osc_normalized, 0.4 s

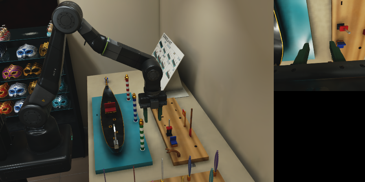R 550 -108 142, 0 1 -100, 100 -1 0, 48. Base. Camera 353 -1007 805, 13 86 -50, 98 -18 -5

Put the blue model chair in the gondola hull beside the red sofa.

[0.416, -0.273, -0.173, 0.000, 0.000, 0.000, 0.12, 0.000, 0.000, 0.000]
